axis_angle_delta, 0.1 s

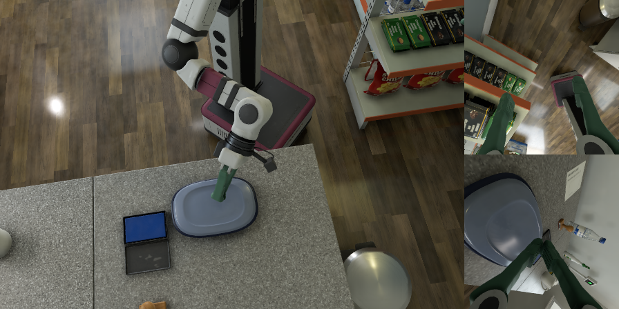R 311 -620 105, 10 -77 -63, 10 -62 78, 0. L 562 212 126, 0 0 -100, 0 -100 0, 100. Camera 540 -813 997, -27 30 -91, 80 60 -4

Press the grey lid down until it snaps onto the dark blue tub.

right position: -1.0 -1.3 -2.5; rotation: 0.90 -0.07 0.43 6.4
left position: 0.0 0.1 0.0
